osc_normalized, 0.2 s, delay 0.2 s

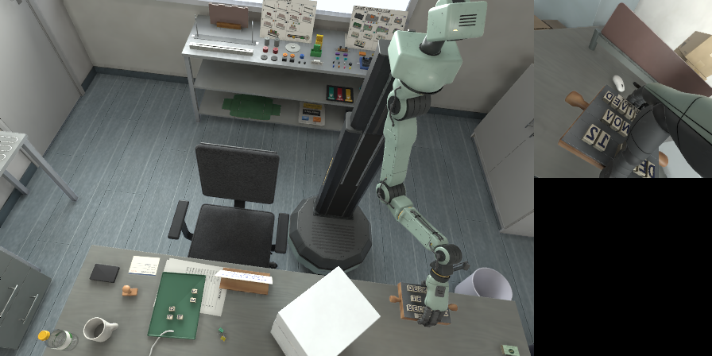R 632 221 183, -3 -2 -100, 100 -2 -3, 115, tips 19 -21 143, 28 130 146, 5 130 148, -16 130 143. Base. Camera 990 -448 1500, -55 -2 -84, -11 99 5

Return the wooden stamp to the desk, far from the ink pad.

[0.057, 0.110, -0.227, -0.004, 0.007, -0.007, -1.00, 0.000, 0.000, 0.000, 0.000, 0.000, 0.000, 0.000, 0.000, 0.000, 0.000, 0.000, 0.000, 0.000, 0.000, 0.000]
